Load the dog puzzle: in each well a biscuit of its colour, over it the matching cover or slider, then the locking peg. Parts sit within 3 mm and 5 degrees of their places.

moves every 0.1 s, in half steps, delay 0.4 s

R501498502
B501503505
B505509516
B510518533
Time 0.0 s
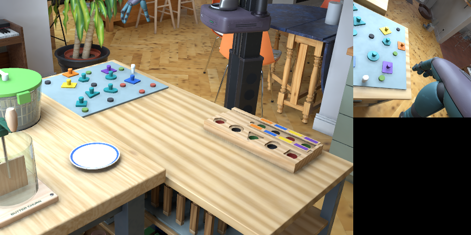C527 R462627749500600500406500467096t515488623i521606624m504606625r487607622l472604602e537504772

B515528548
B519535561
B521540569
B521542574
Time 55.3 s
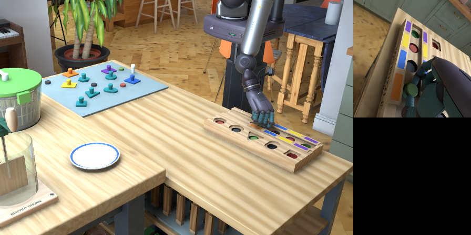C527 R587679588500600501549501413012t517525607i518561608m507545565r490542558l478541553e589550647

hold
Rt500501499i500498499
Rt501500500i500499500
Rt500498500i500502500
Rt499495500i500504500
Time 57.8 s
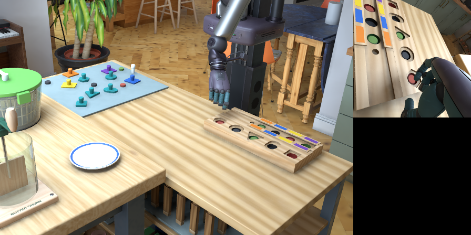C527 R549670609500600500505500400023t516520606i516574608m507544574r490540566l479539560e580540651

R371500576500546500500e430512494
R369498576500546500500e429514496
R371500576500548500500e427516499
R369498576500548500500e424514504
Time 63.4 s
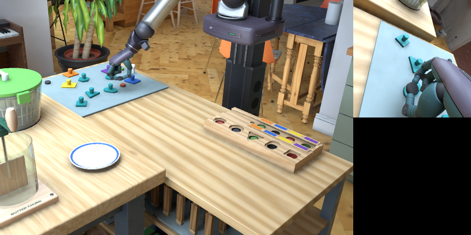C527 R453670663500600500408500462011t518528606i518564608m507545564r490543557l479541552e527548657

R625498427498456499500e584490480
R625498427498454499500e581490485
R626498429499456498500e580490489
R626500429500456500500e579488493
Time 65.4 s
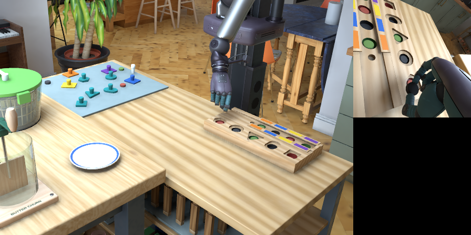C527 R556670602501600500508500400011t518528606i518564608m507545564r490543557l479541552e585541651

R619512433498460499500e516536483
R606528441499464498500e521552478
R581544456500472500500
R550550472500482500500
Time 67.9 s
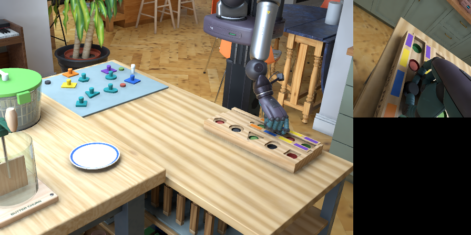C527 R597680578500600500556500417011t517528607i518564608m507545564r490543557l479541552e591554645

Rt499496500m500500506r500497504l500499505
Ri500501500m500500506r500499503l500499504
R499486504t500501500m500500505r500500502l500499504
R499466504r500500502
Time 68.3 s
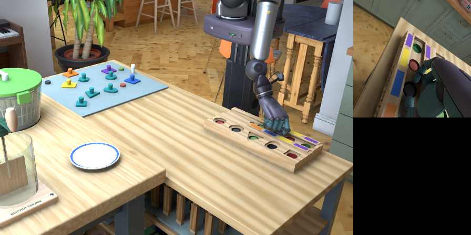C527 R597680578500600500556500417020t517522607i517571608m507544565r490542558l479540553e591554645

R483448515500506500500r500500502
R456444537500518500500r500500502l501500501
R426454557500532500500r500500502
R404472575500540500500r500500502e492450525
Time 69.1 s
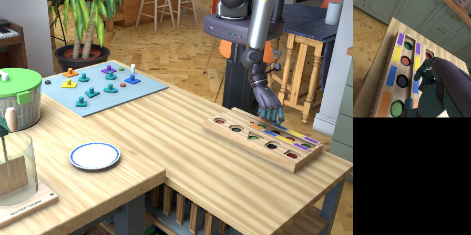C527 R589671583501600500546500411023t517520607i517573607m507544574r490540564l479539559e590546649

R384500587501548502500
R384498587501548502500
R386498586501548502500
R386498586501550502500e481506493
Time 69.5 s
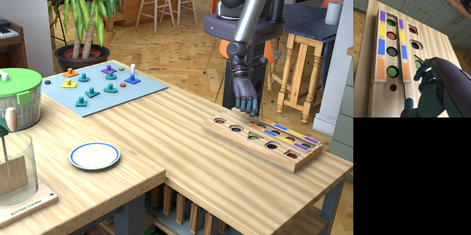C527 R571670597501600500521500402023t517520607i517573607m506544574r490540566l479539559e590541652

R386498586500550500500e477510490
R386500586500550500500
R386500586500548500500
R386500586501548502500
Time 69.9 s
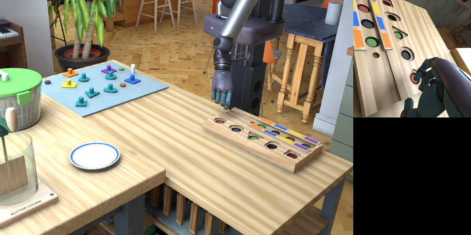C527 R553670610501600500494500400023t517520607i517573607m506544574r490540566l479539559e588540652

R386498586501548502500e448514485
R386498586501550502500e444514486
R386498586500550500500e439514487
R386498586500550500500e429514490
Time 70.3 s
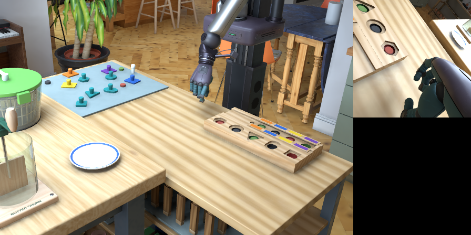C527 R534670624501600500467500406023t517520607i517573607m506544574r490540566l479539559e583541650

R386498586500548500500e426514493
R386498586500548500500
R386500586501548502500
R386500586501548502500
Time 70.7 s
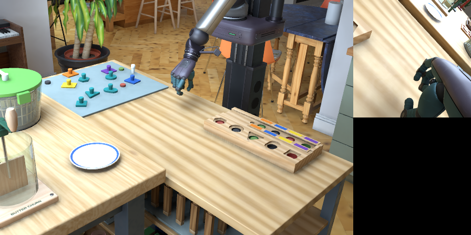C527 R515670637500600500442500419023t517520607i517573607m506544574r490540566l479539559e573543648

R386500586501550502500e416510512
R386498586500550500500e415508516
R386498586500550500500e418508520
R386498586500548500500
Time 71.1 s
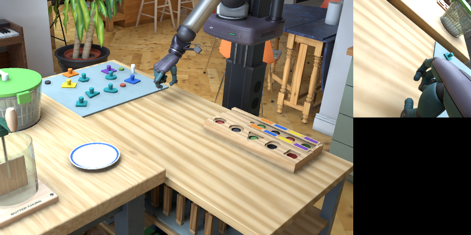C527 R497670651500600500422500437023t517520607i517573607m506544574r490540566l479539559e560545647

R386500586501548502500
R386500586501548502500
R392510583501546502500
R400524576500544500500
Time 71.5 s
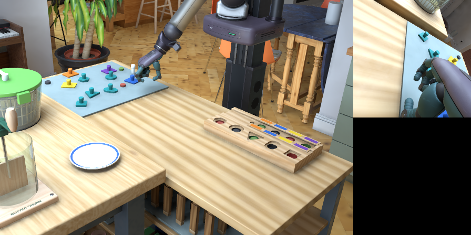C527 R478670664500600500408500461023t517520607i517573607m506544574r490540566l479539559e546547650

R421540562500534500500e432546518
R449548541500522500500
R475544521500512500500
hold
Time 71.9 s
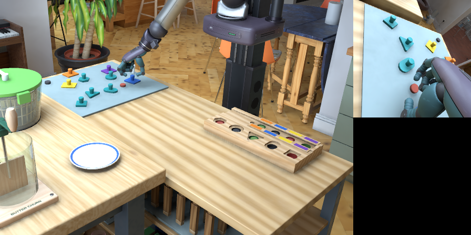C527 R460671678500600500401500487023t517520607i517573607m506544574r490540566l479539559e531547656

hold
hold
hold
hold
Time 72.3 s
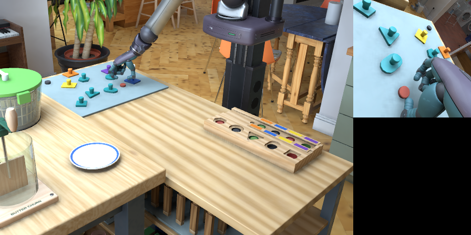C527 R451678684500600500400500500023t517520607i517573607m506544574r490540566l479539559e521555658

hold
hold
R502500501
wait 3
R501516502t500505500i500495500
R501532502501500502500
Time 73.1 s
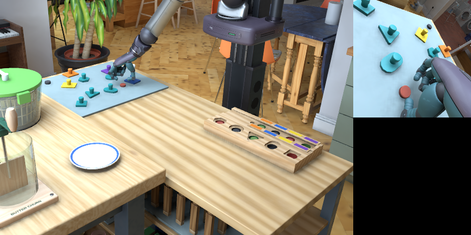C527 R451679684500600500400500501023t517520607i517573607m506544574r490540566l479539559e521556658

R502542501t500505500
R502536499i500495500
R500522500
R500510500500500500500t501501500i501495500
Rt501502500i501495500
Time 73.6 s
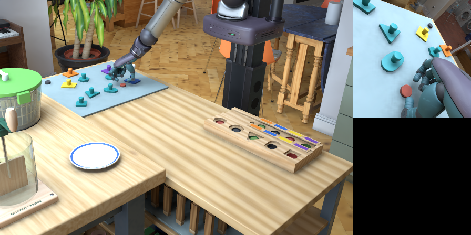C527 R451681684500600500400500501018t517523607i517570607m506544574r490540566l479539559e521559657

Rt501503500
Rt500500499i500499500
Rt500502499i500498499m501500498r500500499l500500499
Rt500503498i500497498m501500497r500500497l500500497
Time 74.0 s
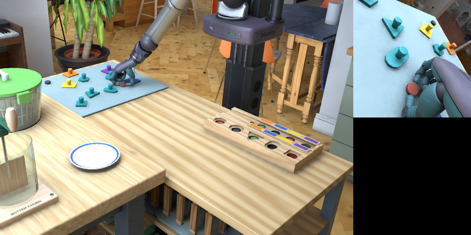C527 R451686684499600500400499501014t517526607i517566608m506543574r490540566l479539559e521564655

Rt500504499i500496499
Rm500500497r500500497
Rm500500497r500500497l501501498
R502488501m500500497l501501498
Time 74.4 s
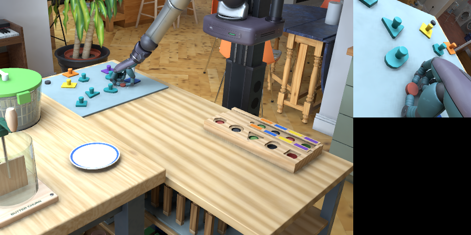C527 R451686684499600500400499501012t517526606i518564607m506543574r490540566l479539559e521564655

R502466501m500500497r500500497l501501498
R512440493500498500500
R529416476500492500500i501495498m500500497r500501498l500501498e541416508
R554418453500486500500e567416496
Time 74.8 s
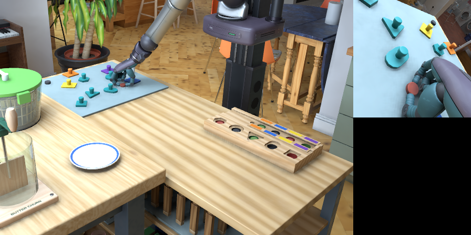C527 R451686684499600500400499501010t518528606i518564607m507544570r490540562l479539556e521564655

R576436430500480500500e588434481
R595462413500476500500m500501499r499501499l500501499e601460469
R603482404500474500500e608480461
R606492401500472500500e613494459
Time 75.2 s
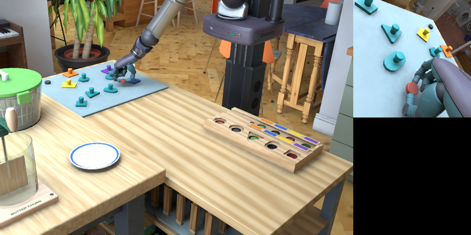C527 R453679683499600500400499500010t518529606i518564608m507544567r490540559l479540554e523556656

R606498401500472500500
R606498401499470498500
R608500401499472498500
R608500401499472498500
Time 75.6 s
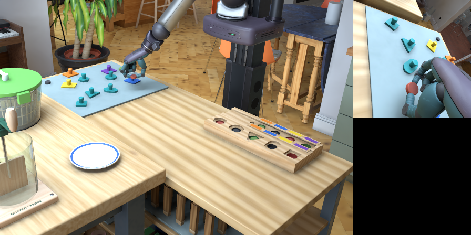C527 R466670670499600500401499487010t518529606i518564608m507544565r490542558l479541552e539548652

R608500401500472500500e610498493
R606500401500472500500e607500498
R606498401498470501500e602500504
R606498401499470498500e593498508
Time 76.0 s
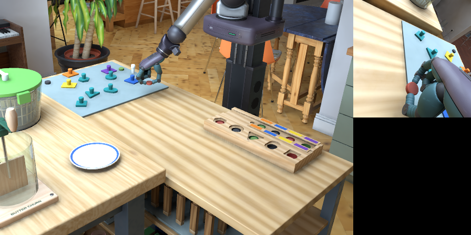C527 R484670653499600500404499472010t518529606i518564608m507545565r490542558l479542552e557547647

R606498401498470499500e586498512
R606500401499472498500e578500514
R606500401500472500500e573500516
R608500401500472500500e565500518
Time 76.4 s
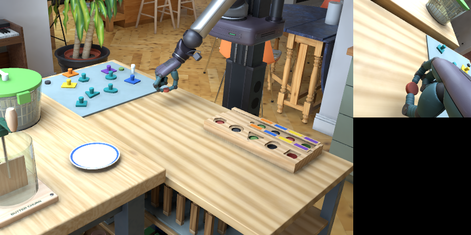C527 R501670637499600501410499457010t518529606i518564608m507545565r490542558l479542552e575546646

R608498401500472500500
R606498401498472501500
R606498401498472501500
R606498401498470501500
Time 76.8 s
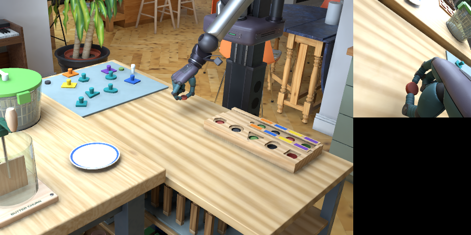C527 R518670620500600500418500443010t518529606i518564608m507545565r490542558l479542552e588546648

R606498401500472500500
R606498401499472498500
R608498401499472498500
R606498401499472498500
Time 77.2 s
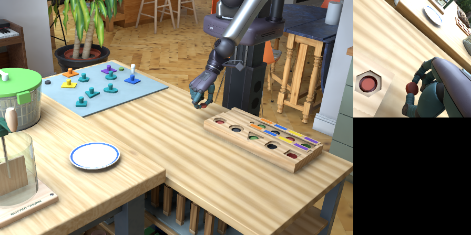C527 R536670603499600500428499430010t518529606i518564608m507545565r490542558l479542552e597546651

R606498401498470501500
R606498401498472501500
R607498403498470501500
R608496401500472500500
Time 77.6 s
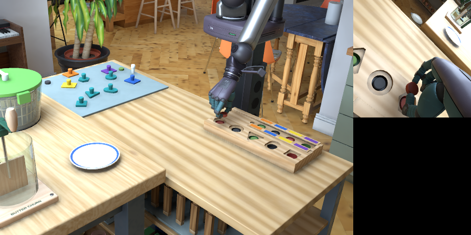C527 R553670587500600500440500420010t518529606i518564608m507545565r490542558l479542552e601548652

R606496401499472498500
R606498401499472498500e469546469
R604500402498472499500e468556467
R601506407498472501500
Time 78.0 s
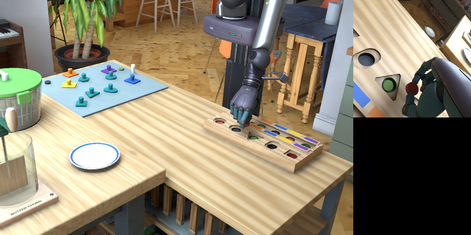C527 R571670570499600500454500411010t518529606i518564608m507545565r490542558l479542552e601551650

R593518413498476501500
R573532433498480501500
R547542458
R524538481498494499500
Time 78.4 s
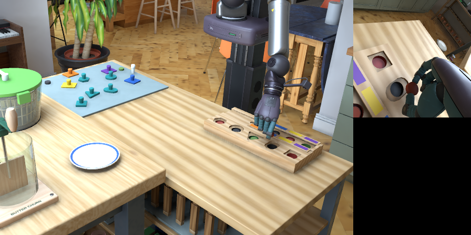C527 R588671554500600500469500405010t518529606i518564608m507545565r490542558l479542552e597558646

hold
R502508501499498498500
hold
Rt499501499i501494497r500501499
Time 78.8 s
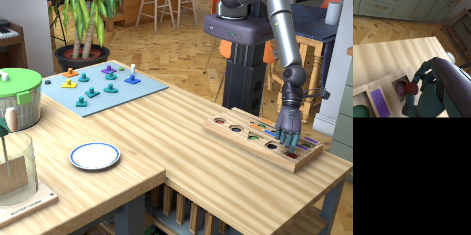C527 R601675541499600500481500402010t518529606i518564608m507545565r490542558l479542552e594572641

hold
R501498502t499501500i501496498
Rt500501500i500499500r500499500
Rt500499500i500501501
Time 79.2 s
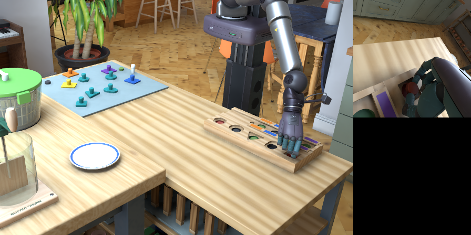C527 R602678540500600500482500402010t518529606i518564608m507545565r490542558l479542552e593575640

Rt500497500i499503500
Rt500495500i500505500
Rt499490501i499510499m500499504r500500502l500500502
Rt499494500i499507500m500500506r500497503l501498505
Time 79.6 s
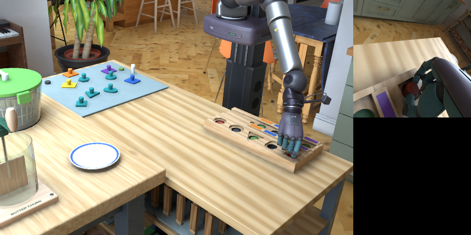C527 R602678540500600500482500402011t517528607i518564608m507545565r490542557l479542552e593575640

Rm500500506r500499506
R499494504t500501499m500500505l500500503
R496476507500502500500m500499504r500501503l500500502
R490456515500506500500r500500502l500500502
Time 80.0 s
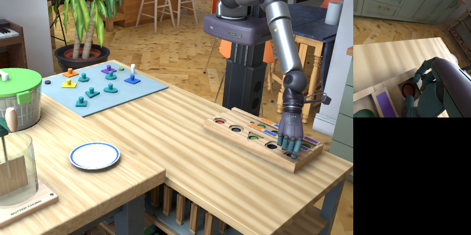C527 R602678540500600500482500402019t517523607i517570608m507544565r490541558l479542552e593575640

R469450539500514500500r500500502
R444456569500524500500r500500502
R422472595500534500500l500499501
R411482609500538500500
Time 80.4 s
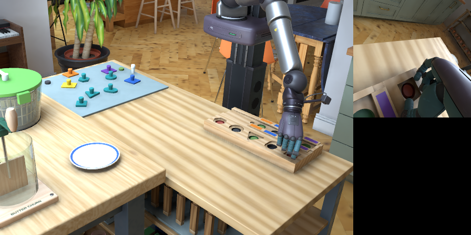C527 R602678540500600500482500402024t516520607i516574608m507544573r490540564l479540557e593575640

R406492612501542502500
R404494613501542502500
R404496615501542502500
R404498615500542500500
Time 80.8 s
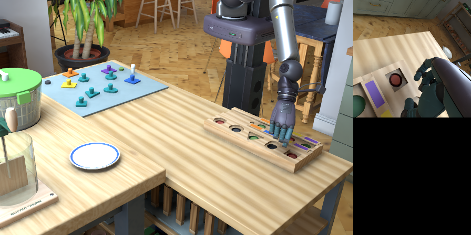C527 R595671549500600500471500404023t517520606i516574608m507543574r490540566l479540559e597562644

R404498615500542500500
R404498615500542500500
R404498615501542502500
R404498615501542502500
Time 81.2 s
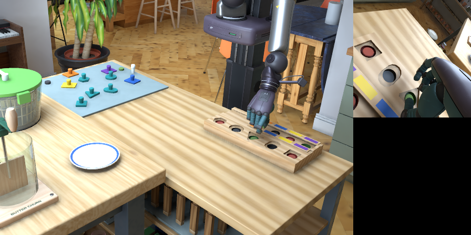C527 R580670567500600500450500413023t517520606i516574608m507543574r490540566l479539559e606554651

R404498615502542501500
R404498613502542499500
R404498615500540500500
R404498615500540500500
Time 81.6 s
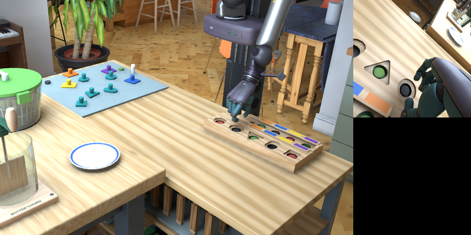C527 R564670585500600499431500428023t517520606i516574608m507543574r490540566l479539559e611551656

R406498614500542500500
R406498614500542500500
R406500614500542500500
R404500615500542500500
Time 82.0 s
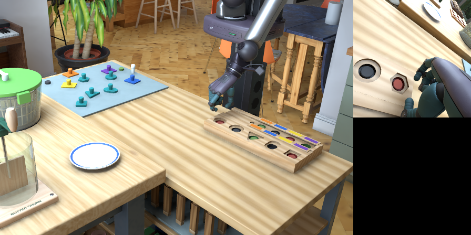C527 R549670603500600500416500446023t517520606i516574608m507543574r490540566l479539559e612549657

R404498615502542501500
R407498616502542501500
R407498616502540499500
R407500618500540500500
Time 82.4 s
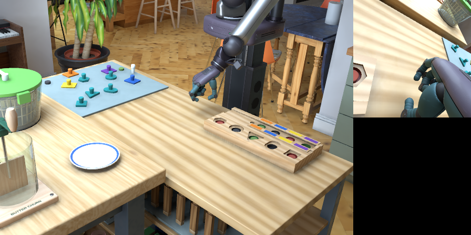C527 R533670621500600499406500467023t517520606i516574608m507543574r490540566l479539559e608548655

R407500616500540500500
R407500616500542500500
R409498615500542500500
R409498615500542500500
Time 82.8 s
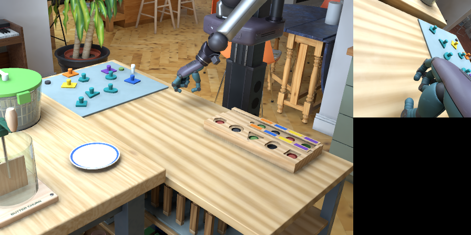C527 R518670640500600500401500490023t517520606i516574608m507543574r490540566l479539559e598548650

R409498617501542502500
R410498619501542502500
R410498619501542502500
R410498619500542500500
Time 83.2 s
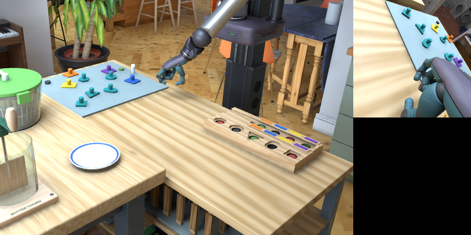C527 R503670658500600500401500513023t517520606i516574608m507543574r490540566l479539559e581548646

R410500619500542500500
R412500619500540500500
R412498621500540500500
R414498618500540500500
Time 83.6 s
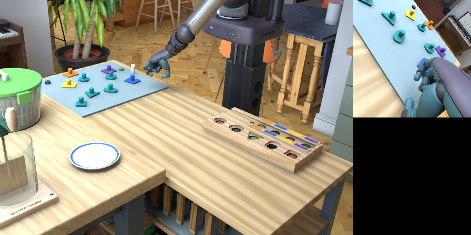C527 R488670677500600500407500536023t517520606i516574608m507543574r490540566l479539559e561548646

R412498621500542500500
R414500620500542500500e388508567
R414500620501542502500e393512572
R416504618501542502500
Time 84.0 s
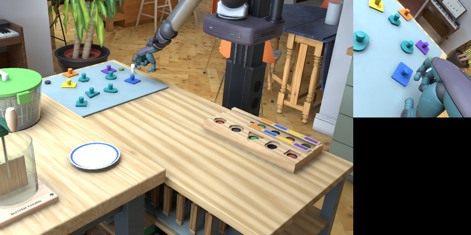C527 R473670696500600500417500556023t517520606i516574608m507543574r490540566l479539559e540548651

R420516610501538502500
R429532598500534500500
R451544571500524500500
R472550543
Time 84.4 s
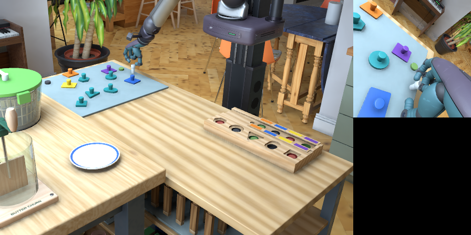C527 R459670715501600500433501574023t517520606i516574608m507543574r490540566l479539559e521549662

R491538519
hold
hold
hold
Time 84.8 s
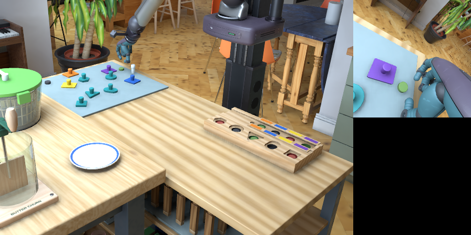C527 R447674731500600500449500586023t517520606i516574608m507543574r490540566l479539559e506554673

hold
R502516499t501505500i501495500
R502532499501502502500
R502542499i501495500
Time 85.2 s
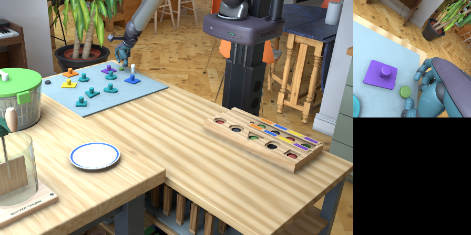C527 R445679733500600500451500587023t517520606i516574608m507543574r490540566l479539559e503559674

R502536499t500502500i500495500
R502524499500500500500t500501500i500495500
Rt499497500i500495500
Ri501495500
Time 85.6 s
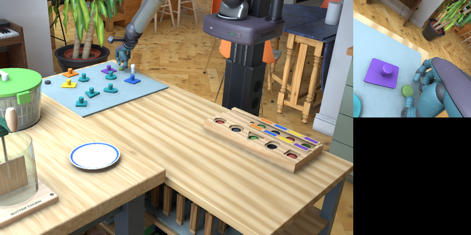C527 R445682733500600500451500587017t517524606i517570608m507543574r490540566l479539559e503561674

Ri501495500
Rt500498500i501495500
Rt500501500i499500500
Rt501503499i500499499m500500499r500500499
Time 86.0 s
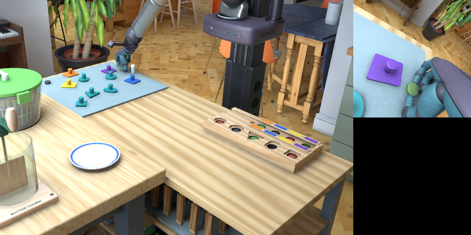C527 R445686733500600500451500587014t517524606i518564608m507543574r490540566l479539559e502566672

Rt500505499i500498499m500500497r500500497l501500497
hold
Rt500503499i501496499m500500497r500500497
R502488501m500500497r500500497l500500497
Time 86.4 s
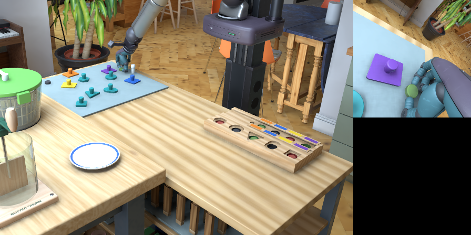C527 R445686733500600500451500587014t517522606i518561607m507543574r490540566l479539559e502566672

R502464501m500500497
R510438489500494500500m500500497r500500497
R523414469500486500500m500500497r500501497l500501498
R544418439500474500500
